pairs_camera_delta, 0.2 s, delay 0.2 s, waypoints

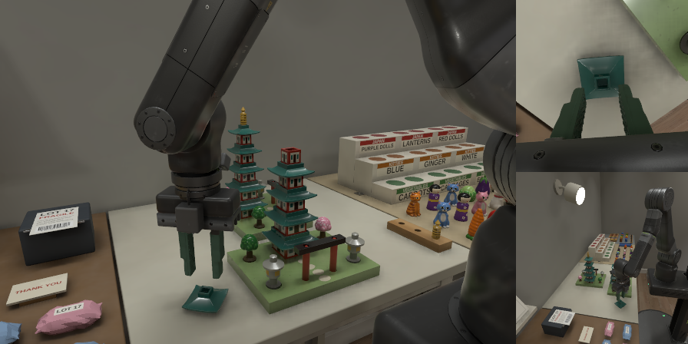R -82 144 503, 2 96 27, 98 4 -20, 33. Base. Camera 333, -2 -96 -26

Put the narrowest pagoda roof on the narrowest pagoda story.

position x=+0 y=+1 z=+0 rotation rx=+0.0 ry=+0.0 rz=+0.1 | base forward=+0 left=+1 turn_left=+0.0
